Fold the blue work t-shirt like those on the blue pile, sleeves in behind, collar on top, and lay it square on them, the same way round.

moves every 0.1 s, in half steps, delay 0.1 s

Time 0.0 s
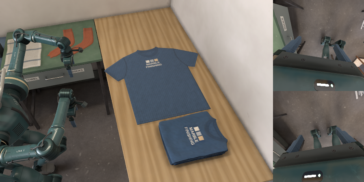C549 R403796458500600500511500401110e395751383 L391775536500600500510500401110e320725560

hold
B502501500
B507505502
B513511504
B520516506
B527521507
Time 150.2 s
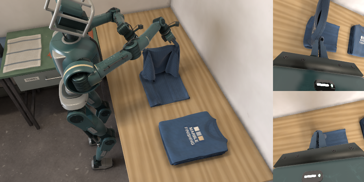C549 R562757573559581503521488403005e491711507 L509757558559581503521488403004e458733627

R504516481501500501500 L504516481500498503500
R509522473503500503500 L506522473502498504500
R509524470 L506522470
R506528467500500503500 L506526467500500503500
R507530466502500504500 L507528466502500504500
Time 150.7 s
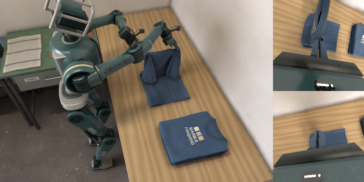C549 R563762566557582504522489403005e496711498 L511763552557582504522489403004e462735621

R509532464 L507532463502500504500
R509534462503500503500 L507534460502500504500
R509536459502500504500 L509536459502502504500
R509536459502502504500 L509536459502502504500
R510538457502502504500 L507538457500500506500
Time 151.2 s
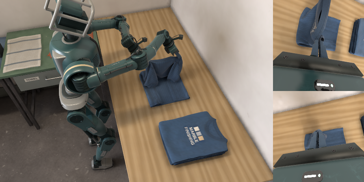C549 R566770557555583505522492403005e501713489 L513771542554584505522492403004e467739613

R510540457503500503500 L509540456500500506500
R510542457503500503500 L509540456503500506500e517510458
R510544457504500504500 L509544456503500506500
R510544457503500506500 L509542456504500504500
R510544457503500503500 L507544457503500506500
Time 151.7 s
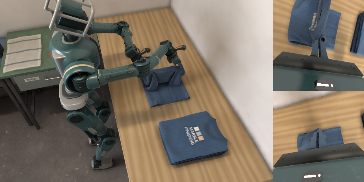C549 R569782545552585508522496403005e505718477 L515783530549587507522495403004e472744599

R509546459503500503500 L509544459503500506500
R507546460504500504500 L509544462
R507544463504500504500 L507544460503500503500
R507544463504500504500 L506544462504500504500
R509540464 L506542464
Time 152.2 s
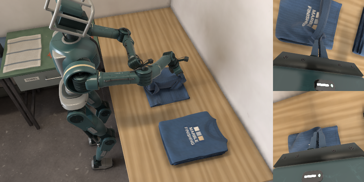C549 R571793536549586510522499403005e506723470 L517793520546588509522499403004e474748590

R507540466503502503500 L506540467503500503500
R506538467503502503500 L508536469503500503500e502506463
R506536470503500503500 L508536469503500503500
R505532472503500503500 L506532473
R504530476 L505530474501500501500
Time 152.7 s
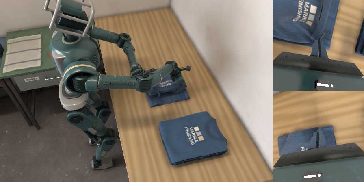C549 R573804527547588513522503402005e505729463 L519804511543589512522502403004e474751577

R504528479501500501500 L504526479501500501500
R504522481 L502522480501500501500
R502514489501500501500 L502514489
hold
L500500500
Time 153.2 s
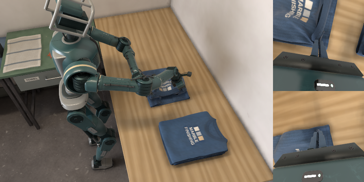C549 R574809523546588514522504403005e505732461 L520809507543589513522504403004e473753572

hold
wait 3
L500500500501500501500
hold
L499500501
R499500504 L499500504 B500498500
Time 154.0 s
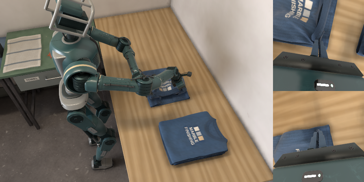C549 R574809523546588514522504403005e505732461 L520809507542590513522504403004e473753571

R499500507 L499500507 B500497500
R497500509 L497500509 B500495500
R498500511 L496500510 B500494500
R496500516 L495500514 B501493500
R496500516 L495500517 B501492500
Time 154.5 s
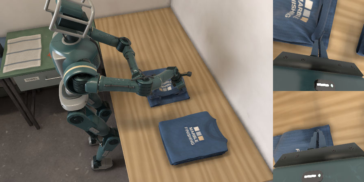C549 R574808523546588514522504403005e505732460 L520809507543589513522504403004e474753571

R495500517 L496500519 B501490500
R495500520 L495500520 B500489500
R496500521 L494500521 B500488500
R494500524 L494500524e499496527 B500488500
R492500526 L492500526e501492528 B501487500
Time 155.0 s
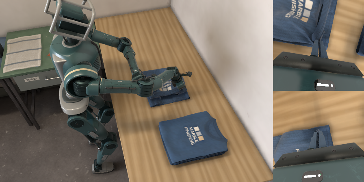C549 R574808523546588514522504402005e507732459 L520809507543589513522504403004e475754572

R492502529 L494500527e497498530 B501486500
R494502527 L492500529e495502531 B501485500
R492500531 L491500530 B501484500
R492498531 L491500530 B501484500
R491500533 L492500531 B501483500
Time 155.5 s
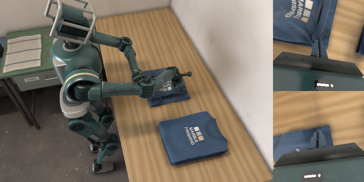C549 R574808523546588514522504403005e508733458 L520809507543589513522504403004e476753572

R492500531 L491500533 B501483500
R491500533 L491500533 B501483501
R491500533 L491500533 B500483501
R493500534 L490500534 B500482500
R493498534 L491500533 B501482500
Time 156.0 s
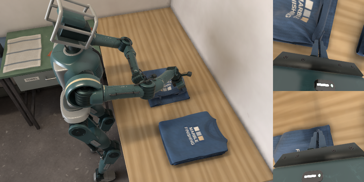C549 R574809523545588514522504403005e509734457 L520809507542590513522504403004e476754572

R492500531501500499500 L492500531e491492533 B501483500
R492502531 L491502533 B501483500
R491500533 L491500533 B501484500
R491498530 L491500530 B501484500
R494500530 L494500530 B501484500
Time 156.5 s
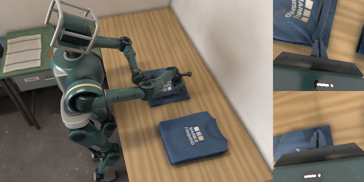C549 R574808523546588514522504403005e509736456 L520809507543589513522504403004e475753572

R494500527 L492500529 B501485500
R494500527 L492500526500500500500 B501486500
R492500526 L492500526 B500487500
R494500524 L494500524 B500488500
R494500521 L494500521 B500489500
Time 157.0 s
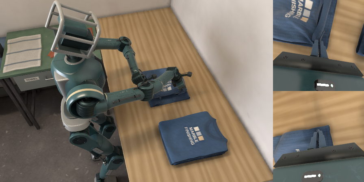C549 R574809523546588514522504403005e507737456 L520809507543590513522504403004e474752571

R495500520 L495500520 B501490500
R496500519 L495500517 B501490500
R496500516 L495500514 B501492500
R498500511 L496500513e496492513 B500493500
R499500510 L498500511 B500495500
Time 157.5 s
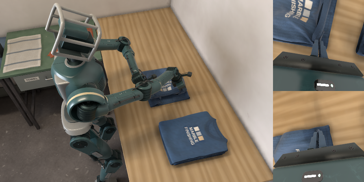C549 R574809522546588514522504403005e505738458 L520809507543589513522504403004e473752571

R497500509 L499500507 B500496500
R499500504 L499500504 B500497500
hold
L499500501
hold
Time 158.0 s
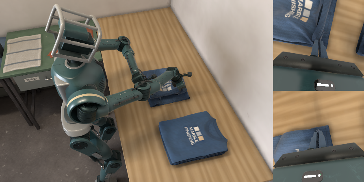C549 R574808522546588514522504403005e503739458 L520809506543590513522504403004e473751570

hold
R500500500
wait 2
R501504499507500501500 L501504496507500504500
R503508494514500505500 L501508493514500505500
R504510490520500508500 L502510489520500508500
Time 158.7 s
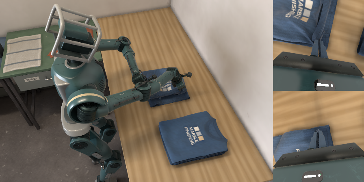C549 R574809522545588517522507403005e504739457 L520809506541590516522508403004e473751569

R503512491523500508500 L501510490523500508500
R501514493526500508500 L502510489524500509500
R500514492527500509500 L502512489527498509500
R501514490527498509500 L502514489527498509500
R503516491527498509500 L501516487527498509500
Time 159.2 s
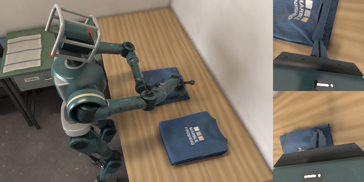C549 R574812520538585536521530407005e510741444 L521813503534587536521530407004e480752557

R501518493529498510500 L501516490529498510500
R500516494529498510500 L501514490527498509500
R501516493527498509500 L501514490527500509500
R501514493526498508500 L501514490526498508500
R501512493523500505500 L501512493521498506500
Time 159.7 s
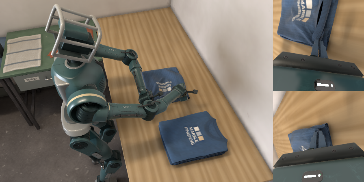C549 R575816518530577557518554418005e511749435 L522817501526578557518554418004e485754541

R501510496519500504500 L500510494517498505500e504500457
R500508497511498502500 L500506497510500504500
hold
hold
hold
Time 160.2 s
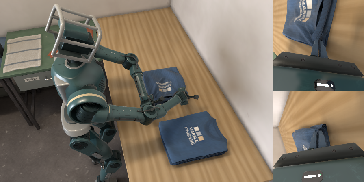C549 R575818517528571565518563424005e509754431 L522819500523572565517563424004e485754532

hold
hold
R499500504
hold
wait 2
R501500499499500501528 L500498500501500501529
